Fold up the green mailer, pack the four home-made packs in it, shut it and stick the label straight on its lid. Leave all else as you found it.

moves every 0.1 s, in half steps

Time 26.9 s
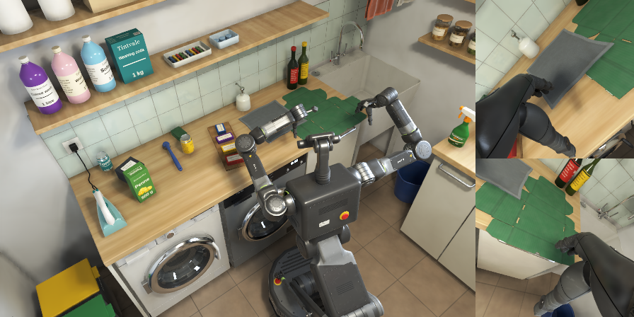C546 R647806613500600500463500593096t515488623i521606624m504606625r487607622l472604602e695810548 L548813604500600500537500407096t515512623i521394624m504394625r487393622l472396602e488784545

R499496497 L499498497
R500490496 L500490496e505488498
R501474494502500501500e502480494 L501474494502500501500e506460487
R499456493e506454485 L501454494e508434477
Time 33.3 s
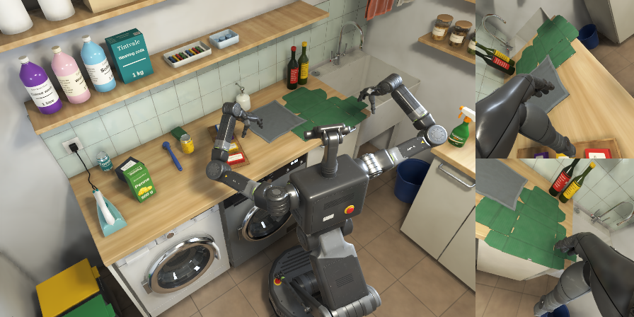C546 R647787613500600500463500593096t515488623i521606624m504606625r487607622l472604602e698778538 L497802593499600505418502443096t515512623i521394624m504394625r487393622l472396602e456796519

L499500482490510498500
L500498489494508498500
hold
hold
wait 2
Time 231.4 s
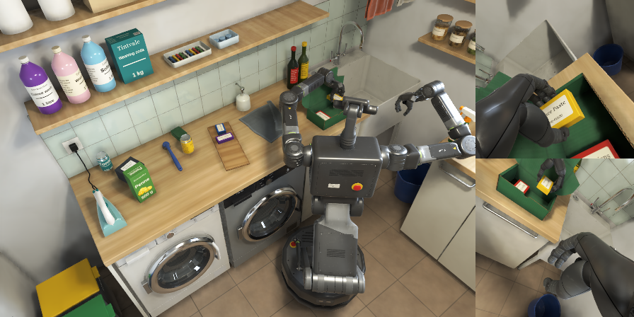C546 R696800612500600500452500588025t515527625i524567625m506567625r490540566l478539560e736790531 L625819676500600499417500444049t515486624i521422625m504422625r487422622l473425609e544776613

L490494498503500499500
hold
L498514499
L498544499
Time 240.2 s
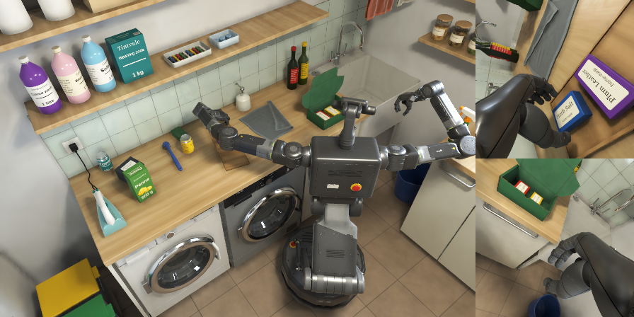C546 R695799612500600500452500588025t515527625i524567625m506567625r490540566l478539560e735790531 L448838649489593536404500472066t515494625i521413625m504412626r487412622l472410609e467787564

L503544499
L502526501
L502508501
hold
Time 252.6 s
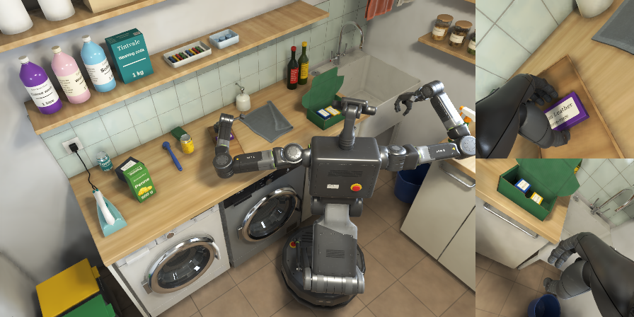C546 R695799611500600500452500588025t515527625i524567625m506567625r490540566l478539560e735791531 L456840630500600500539500408060t515491624i521416626m505415625r487415622l473413609e462799530

L500528500
hold
hold
hold
Lt500495500i500504500m499505500r500505500l500504500
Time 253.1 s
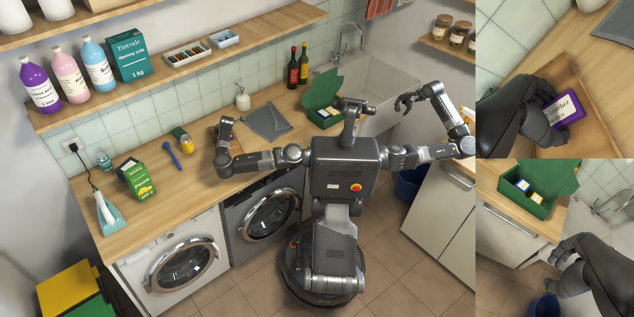C546 R695799611500600500452500588025t515527625i524567625m506567625r490540566l478539560e735791531 L456844630500600500539500408060t515491624i521416626m505416625r487415622l473413609e462799529

L502498501
Lt500495500i500504500m500505500r500505500l500503500
Lt500496500i500505500m500505500r500505500l500503500
Lt500496500i500505500m500505500r500505500l500503500
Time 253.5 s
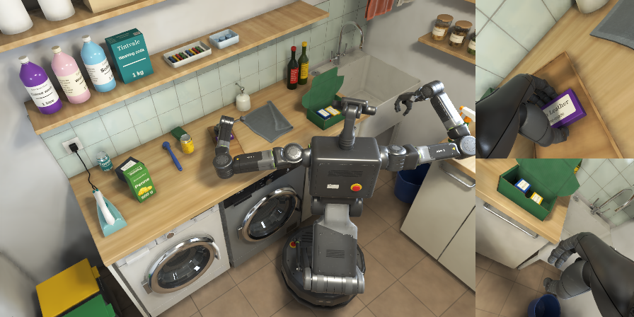C546 R695799611500600500452500588025t515527625i524567625m506567625r490540566l478539560e735791531 L456844630500600500539500408048t515485624i521422626m504422625r487422622l473419610e462799529

Lt500496500i500505500m500505500r500505500l500503500
Lt500499500i500501500m500501500r500506500l499504500
Lt500494499i500503499l499506500
Lt501487498i500505499m500502499r500502499
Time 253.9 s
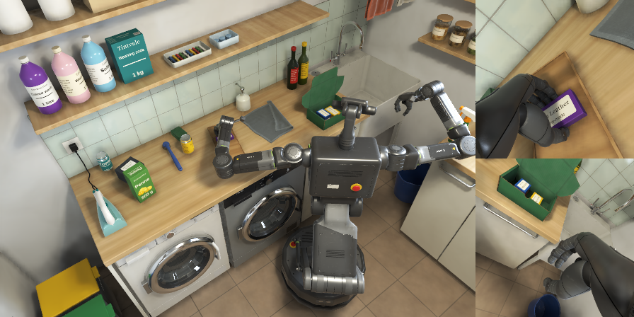C546 R695799611500600500452500588025t515527625i524567625m506567625r490540566l478539560e735791531 L456844630500600500539500408047t515486624i521424625m504424625r487425622l472425610e462799529

Lt500483498i500507499m500503499r500502499
Lt500485498
Lt500485498i500509499m500505499r501502500l500502500
hold
Lt499485498
hold
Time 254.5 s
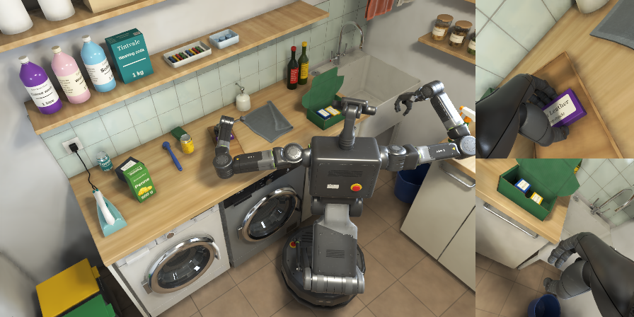C546 R695799611500600500452500588025t515527625i524567625m506567625r490540566l478539560e735791531 L456844630500600500539500408045t516484624i521424626m504424625r488425622l472428610e462799529

L502494501
L504468502
L507438505
L515414511
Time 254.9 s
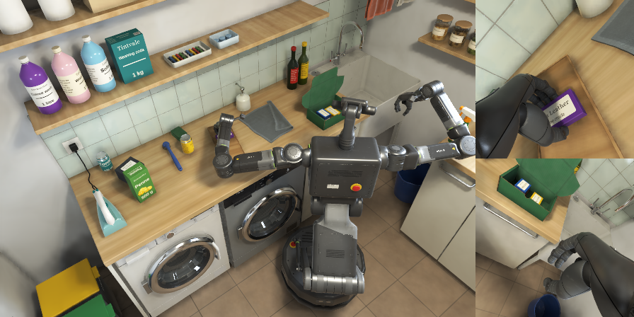C546 R695799611500600500452500588025t515527625i524567625m506567625r490540566l478539560e735791531 L457838631500600500540500408045t515484624i521424626m504424625r488425622l472428610e462798530

L527408514500502500500
L546416515500506500500
L563432514500510500500
L585456511500518500500
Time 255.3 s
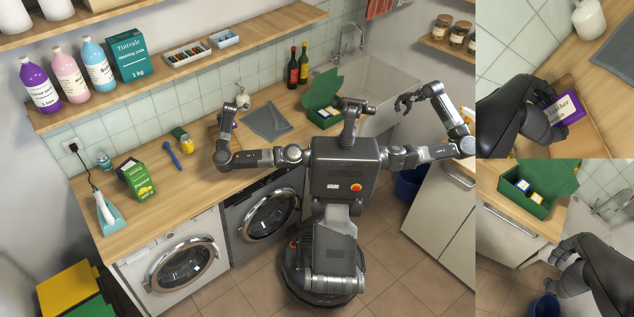C546 R695799611500600500452500588025t515527625i524567625m506567625r490540566l478539560e735791531 L465822633500600500536500407045t515484624i521424626m504424625r488425622l472428610e462795535

L602474507500524500500
L610490502500528500500
L613492501500528500500
L613494501498528499500
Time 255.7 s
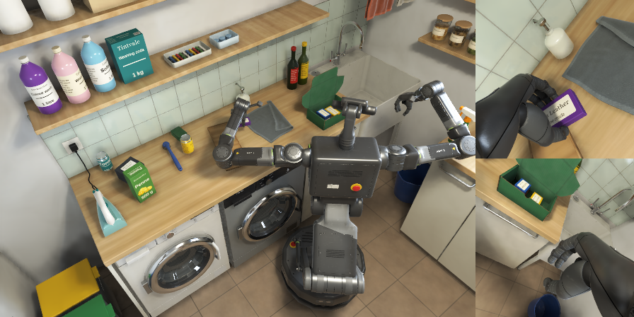C546 R695799611500600500452500588025t515527625i524567625m506567625r490540566l478539560e735791531 L483819634500600501521501402045t515484624i521424626m504424625r488425622l472428610e462792539

L615494502498528499500
L615494502500528500500
L617494503501528498500
L613494501501528498500e513470551
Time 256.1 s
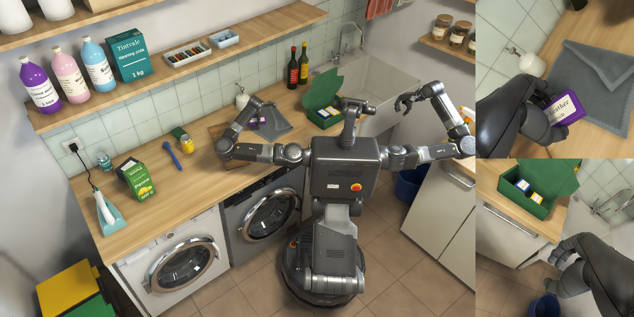C546 R695799611500600500452500588025t515527625i524567625m506567625r490540566l478539560e735791531 L506818634499600500502500400045t515484624i521424626m504424625r488425622l472428610e463788548

Re502494496 L613494501498528499500e516462555
L615494502500530500500e520456559
L615494502500528500500
L615494502501528498500
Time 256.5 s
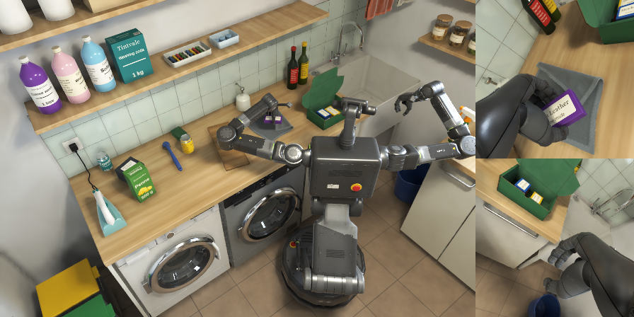C546 R695799611500600500452500588025t515527625i524567625m506567625r490540566l478539560e735791531 L529817634499600500482500402045t515484624i521424626m504424625r488425622l472428610e467780560

L615492502501528498500
L613494501500528500500
L611494500500528500500e550458572
L611496505501528498500e558462573
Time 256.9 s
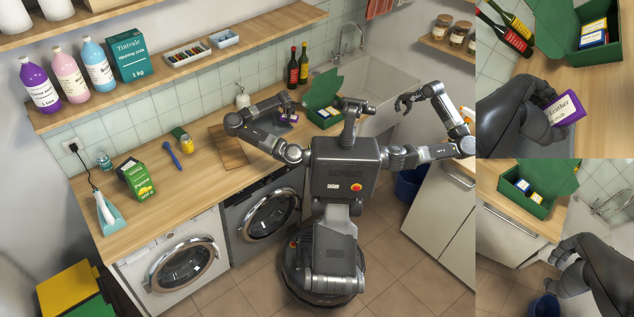C546 R695799612500600500452500588025t515527625i524567625m506567625r490540566l478539560e735790531 L555816634499600500461500408045t515484624i521424626m504424625r488425622l472428610e475772575

L609496510501528498500e561466570
L603496525501526498500e567474571
L595500541500524500500e574482571
L591500557500522500500e581486570
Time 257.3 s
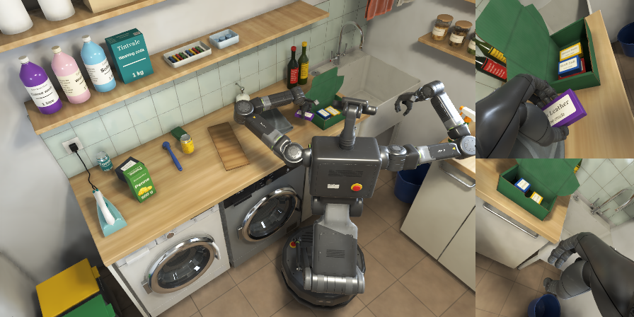C546 R695799612500600500452500588025t515527625i524567625m506567625r490540566l478539560e735790531 L576816639499600500445500416045t515484624i521424626m504424625r488425622l472428610e489766589

L590504565501522498500e584496567
L587504570501522498500e585502561
L585504570501520498500
L585502570501520498500
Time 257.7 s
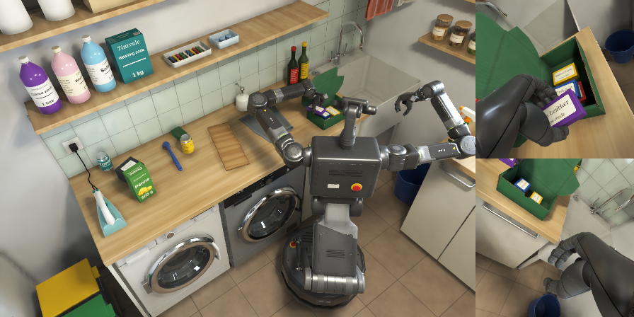C546 R695800612500600500452500588025t515527625i524567625m506567625r490540566l478539560e736790531 L594817653499600499433499426045t515484624i521424626m504424625r488425622l472428610e506766602

L585502570501520498500
L585502570503520499500
L585502572503522499500
L583502571503522499500
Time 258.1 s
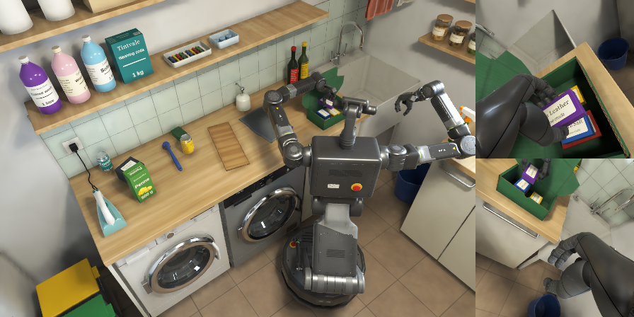C546 R695799612500600500452500588025t515527625i524567625m506567625r490540566l478539560e735790531 L613818667500600500423499437045t515484624i521424626m504424625r488425622l472428610e527771611

L578502567503520499500
L550500541
L517498516500504500500
Le507494499
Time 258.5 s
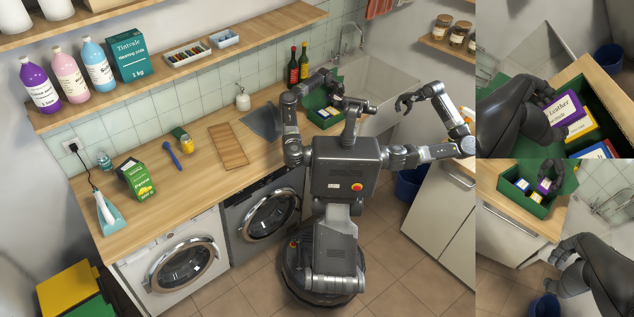C546 R696800612500600500452500588025t515527625i524567625m506567625r490540566l478539560e735790531 L624819676500600500417499444045t515484624i521424626m504424625r488425622l472428610e544776614

L492496499503500499500
hold
hold
hold
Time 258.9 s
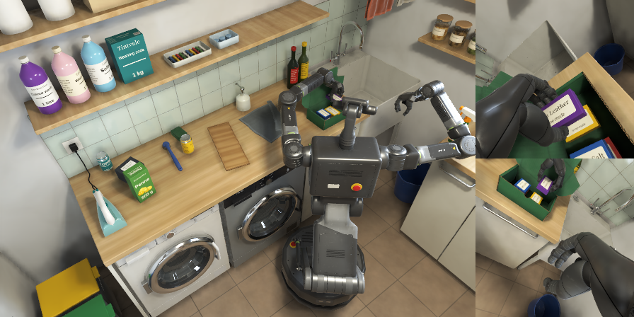C546 R695799612500600500452500588025t515527625i524567625m506567625r490540566l478539560e735790531 L624819676500600501417500444045t515484624i521424626m504424625r488425622l472428610e543775613

Lt501484498i499508499m501504500r499503499
hold
L493496495
hold
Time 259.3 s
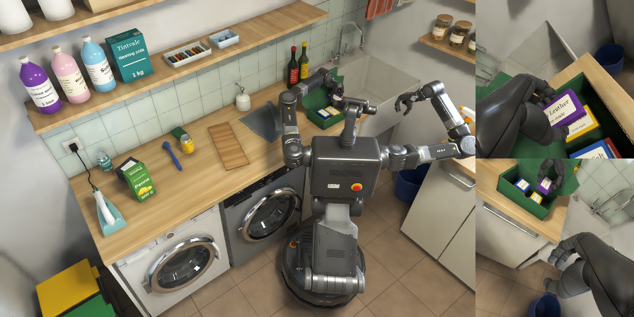C546 R695799612500600500452500588025t515527625i524567625m506567625r490540566l478539560e735790531 L624819676500600501417500444045t516484625i521424626m504424626r487425622l472428610e543775613

hold
L497498497
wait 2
L496532498
L498566499
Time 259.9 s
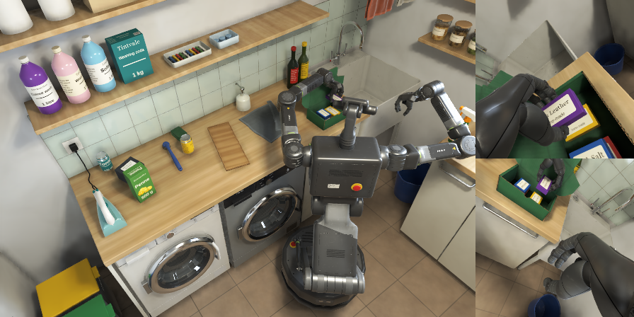C546 R695799612500600500452500588025t515527625i524567625m506567625r490540566l478539560e735790531 L623820676500600501417501444045t516484625i521424626m504424626r487425622l472428610e542776614

L496584498t499485498m500504499r501502500
L498572499
L499560497e505526504
L499546497
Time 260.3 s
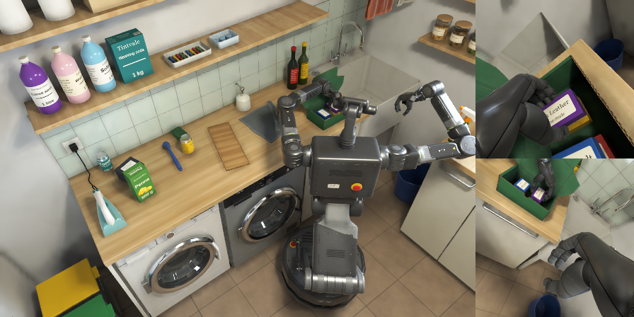C546 R695800612500600500452500588025t515527625i524567625m506567625r490540566l478539560e735791531 L623836676500600500417500444045t515484625i521424626m504424626r487424622l472428610e542784614

L497524497500500500500
L497508497
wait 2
Lt500492499i500504499m500502499r500501500
Lt501500500i500501500m500501500r500501500
Lt500501500i500499500m500499500r500499500l500499500
Lt500501500i500498500m500498500r500498500l500498500
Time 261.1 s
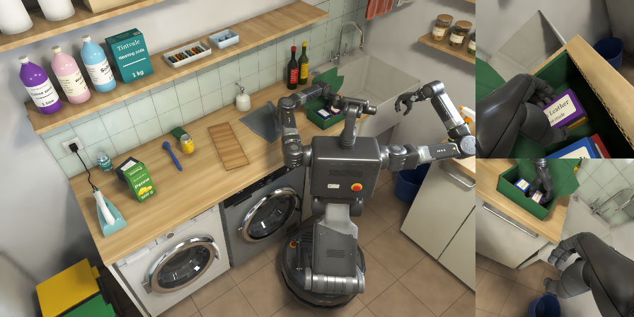C546 R695799612500600500452500588025t515527625i524567625m506567625r490540566l478539560e735791531 L623840676500600500417500444047t515485625i521423626m504423626r487424622l472428610e542785615

Lt500502500i500498500m500497500r500497500l500497500
Lt500502500i500497500m500497500r500497500l500496500
Lt500507500i500493500m500493500r500492500l500487500
Li500493500m500493500r500492500l500487500
hold
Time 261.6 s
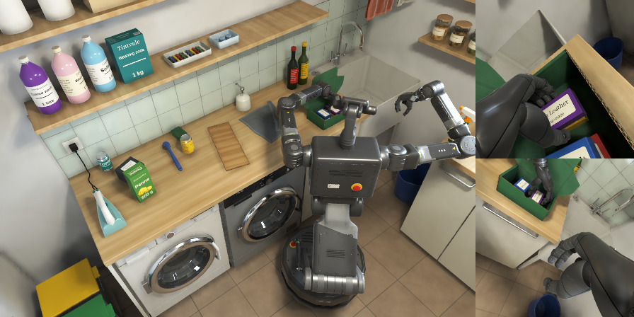C546 R695799612500600500452500588025t515527625i524567625m506567625r490540566l478539560e735791531 L623840676500600500417500444061t515492625i521416626m504416626r487416622l472414610e542785615

Lt500501500
L498478499
L496444498l500499500
L492416494l501500500
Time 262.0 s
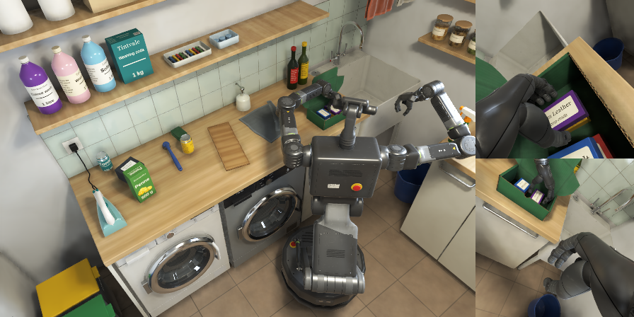C546 R695800612500600500452500588025t515527625i524567625m506567625r490540566l478539560e735791531 L623835676500600500417500444064t515493625i521414626m504414626r487413622l472411609e542783614

L484408487
L470418478499496497500e466452492
L455430468497488497500l499500500e445452487
L444448458496480494500e424456480
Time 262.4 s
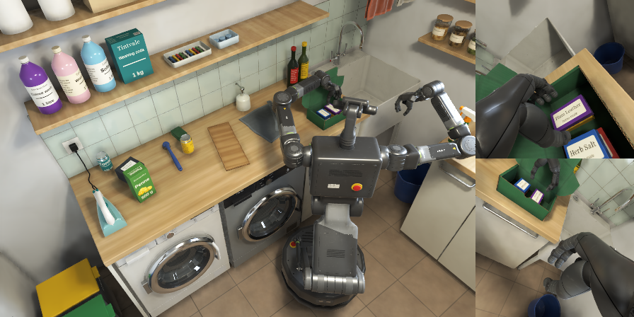C546 R695799612500600500452500588025t515527625i524567625m506567625r490540566l478539560e735790531 L618819672501600500419501441064t515493625i521414626m504414626r487413622l473412609e534774613

L440462452493472491500e417464475
L438474451494468489500e417466470
L439478450492464488500
L439478450492464488500l500498499
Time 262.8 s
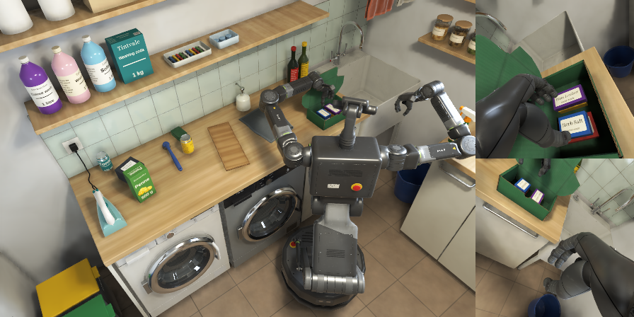C546 R695800612500600500452500588025t515527625i524567625m506567625r490540566l478539560e735790531 L607813663509600497434504425064t515493625i521414626m504414626r487413622l473413610e517767607

L439476450492464488500
L439478450492464488500l500498499
L439478450492464488500l500499499
L439478450492464488500
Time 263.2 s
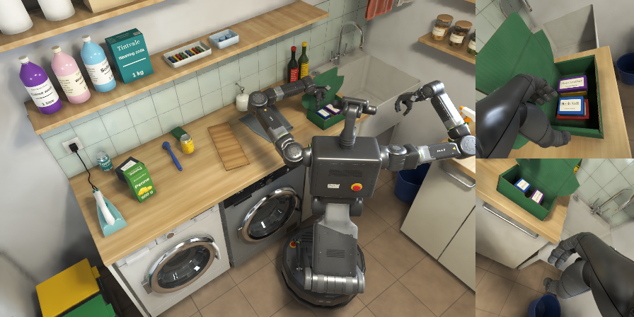C546 R695799612500600500452500588025t515527625i524567625m506567625r490540566l478539560e735790531 L595809653518598496455505411064t515493625i521414626m504414626r487413622l474415610e503763599

L439478450492464488500l499499500
L439478450492464488500l499499500e445490452
L439478450492464488500l499498499e448488449
L439478450492464488500l499497499e448496449
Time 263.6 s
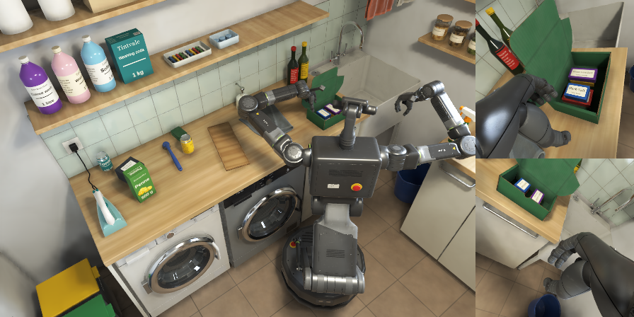C546 R695800612500600500452500588025t515527625i524567625m506567625r490540566l478539560e736790531 L583805643528596497479503402064t515493625i521414626m504414626r487413622l473416611e491762589

L440480448494464489500l500498499e450504450
L452484460495472491500l499495498
L475490478
L493496495498496499500
